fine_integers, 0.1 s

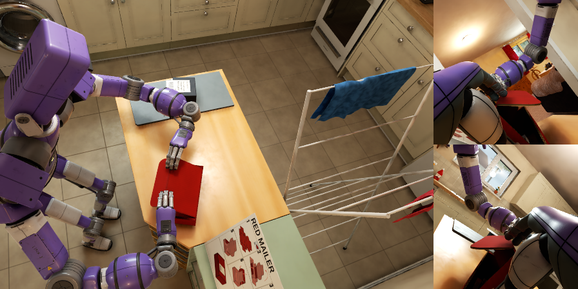R 461 -93 924, -12 68 -72, -17 71 69, 89, tips 16 -5 125, 21 99 125, 4 98 126, -13 99 122. L 455 95 924, -7 -68 -73, 12 72 -69, 84, tips 15 1 125, 21 -96 126, 4 -99 125, -13 -97 122. Base. Camera 580 -431 1986, 3 51 -86, 99 12 11
46057,-9347,92425,3131,-28553,-11455,8857,1566,-531,12484,2086,9874,12547,404,9778,12568,-1257,9874,12158,45452,9462,92410,-2168,-28892,11501,8373,1526,150,12535,2088,-9593,12582,378,-9853,12547,-1265,-9665,12169,0,0,0

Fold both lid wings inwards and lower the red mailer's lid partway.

46107,-9331,92374,3155,-28520,-11489,8839,1508,-514,12473,2092,9803,12530,403,9778,12469,-1255,9891,12156,45523,9497,92397,-2194,-28875,11527,8795,1526,465,12438,2094,-9803,12539,385,-9844,12603,-1261,-9919,12158,-1,-20,0
